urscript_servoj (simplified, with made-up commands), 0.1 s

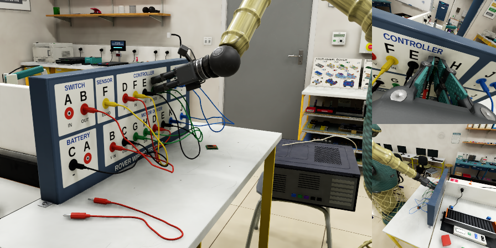R joints 130 20 41 125 31 71 131, 774 -47 1080, 94 -5 -34, -5 -100 0, 12. Torso joints 636. Camera 225 888 1233, 42 -87 -25, -90 -44 1
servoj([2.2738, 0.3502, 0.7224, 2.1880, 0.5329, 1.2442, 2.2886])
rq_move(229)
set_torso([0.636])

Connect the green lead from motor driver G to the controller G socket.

servoj([2.2645, 0.3462, 0.7230, 2.1795, 0.5247, 1.2683, 2.3028])
rq_move(255)
